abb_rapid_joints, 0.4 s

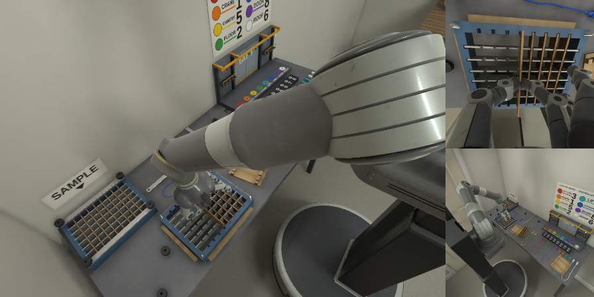R joints -78 65 -46 96 40 56 86, 463 369 876, -1 -10 -100, -6 -99 10, 0, tips 0 -11 175, 30 94 176, 0 9 177, -30 94 176. Torso joints 883. Base. Camera 165 565 1556, 43 -47 -77, -79 -61 -7
MoveAbsJ [-77.5,65.4,-45.5,96.4,39.6,56.3,86.2], vmax, fine, tool0;
g_MoveTo 0.0;
Set_thumb [0.0,-11.0,175.1];
Set_index [30.3,94.0,176.0];
Set_middle [0.0,9.4,177.1];
Set_ring [-30.3,94.5,175.8];
Set_torso [883.1];
Set_base [0.0,0.0,0.0];

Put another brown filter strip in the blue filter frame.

MoveAbsJ [-76.8,66.0,-44.7,96.2,40.6,55.6,85.7], vmax, fine, tool0;
g_MoveTo 0.5;
Set_thumb [0.0,0.4,169.9];
Set_index [30.3,94.1,175.9];
Set_middle [0.0,-10.9,167.2];
Set_ring [-30.3,94.6,175.7];
